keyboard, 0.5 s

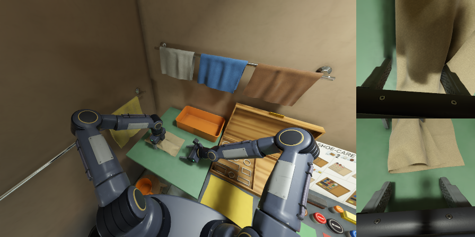R 45 709 392, -67 64 39, 50 0 86, 80. L -130 719 468, 0 100 1, 50 -1 86, 79. Base. Head 15 45. Camera 735, 0 71 70, 100 0 0

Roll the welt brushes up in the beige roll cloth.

L> a1 s2 x6
